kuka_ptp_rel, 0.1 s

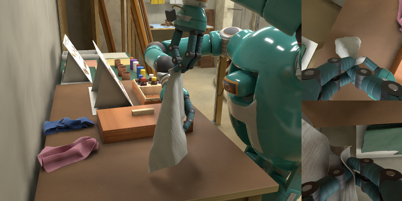R joints 90 37 -68 105 84 -36 -93, 426 176 149, 4 84 -55, -100 4 -1, 0, tips 0 -6 146, 12 1 147, -12 2 147. L joints 117 72 -60 105 -74 105 -4, 454 200 331, 21 0 -98, 39 -92 8, 0, tips 0 2 145, 12 -4 146, -12 -5 147. Torso joints 454. Base. Camera 716 874 502, -25 -90 -34, -96 27 0

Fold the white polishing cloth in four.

R: PTP_REL {A1 0.53, A2 0.60, A3 0.00, A4 0.43, A5 0.19, A6 -0.94, A7 0.57}
R: GRIP(0.2)
L: PTP_REL {A1 0.10, A2 0.04, A3 -0.12, A4 0.13, A5 -0.20, A6 -0.08, A7 1.65}
